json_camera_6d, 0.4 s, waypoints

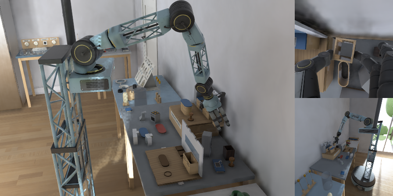R 435 118 1813, 40 70 59, 25 54 -81, 47, tips 0 -36 176, 30 95 176, 0 34 178, -30 100 175. Base. Camera 1046, -3 -92 -40
{"arm": {"position": [0.435, 0.118, 1.813], "rotation": [0.884, -0.466, -0.036, 0.249, 0.535, -0.807], "gripper": 0.047, "thumb": [0.000, -0.036, 0.176], "index": [0.030, 0.095, 0.176], "middle": [0.000, 0.034, 0.178], "ring": [-0.030, 0.100, 0.175]}, "base": [0.000, 0.000, 0.000]}

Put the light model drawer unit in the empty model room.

{"arm": {"position": [0.332, 0.033, 1.744], "rotation": [0.892, -0.348, -0.289, -0.049, 0.560, -0.827], "gripper": 0.032, "thumb": [0.000, -0.027, 0.174], "index": [0.030, 0.095, 0.177], "middle": [0.000, 0.018, 0.174], "ring": [-0.030, 0.100, 0.175]}, "base": [0.000, 0.000, 0.000]}
